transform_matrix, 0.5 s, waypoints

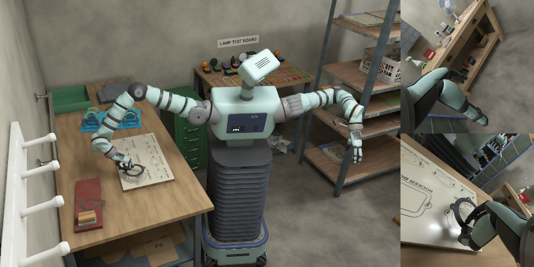R 210 -591 54, -2 2 -100, 16 99 2, 3, tips 15 28 90, 16 49 91, 5 37 55. L 322 458 178, 0 0 -100, -100 0 0, 81, tips 13 10 103, 18 -89 104, 3 -89 105. Base. Camera 1547 -346 1126, -84 7 -54, 8 100 1
right matrix: -0.986 0.164 -0.022 0.210 0.164 0.986 0.022 -0.591 0.025 0.018 -1.000 0.054; gripper: 0.003; thumb: 0.015 0.028 0.090; index: 0.016 0.049 0.091; middle: 0.005 0.037 0.055
left matrix: 0.000 -1.000 -0.001 0.322 -1.000 0.000 0.001 0.458 -0.001 0.001 -1.000 0.178; gripper: 0.081; thumb: 0.013 0.010 0.103; index: 0.018 -0.089 0.104; middle: 0.003 -0.089 0.105
base: 0.000 0.000 0.000

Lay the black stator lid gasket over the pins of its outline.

right matrix: -0.975 0.224 -0.014 0.209 0.223 0.974 0.023 -0.587 0.019 0.020 -1.000 0.038; gripper: 0.000; thumb: 0.015 0.031 0.088; index: 0.016 0.045 0.089
left matrix: -0.001 -1.000 -0.001 0.322 -1.000 0.001 0.001 0.458 -0.001 0.001 -1.000 0.178
